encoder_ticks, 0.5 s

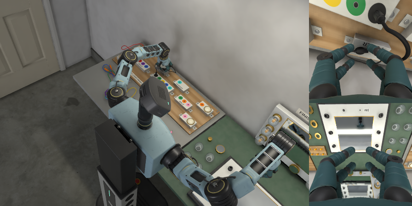R joints 24 133 -11 101 -48 98 91, 323 -458 390, 0 0 -100, 0 100 0, 20, tips 19 -18 131, 19 18 131, -19 18 131, -19 -18 131. L joints 94 48 -117 53 101 -57 -66, 626 461 74, 26 9 -96, -33 94 0, 24, tips 19 20 131, 19 -20 131, -19 -21 131, -19 21 131. Torso joints 683. Base. Camera -430 -520 1500, 44 43 -79, 76 -64 7
2319,3564,1918,3200,1505,3162,3078,20,19,-18,131,19,18,131,-19,18,131,-19,-18,131,3112,2592,718,2646,3195,1395,1292,24,19,20,131,19,-20,131,-19,-21,131,-19,21,131,683,0,0,2048

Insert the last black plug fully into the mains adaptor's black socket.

2321,3563,1916,3203,1504,3159,3079,20,19,-18,131,19,19,131,-19,19,131,-19,-19,131,3114,2587,711,2638,3206,1395,1286,24,19,20,131,19,-21,131,-19,-16,131,-19,16,131,684,0,0,2048
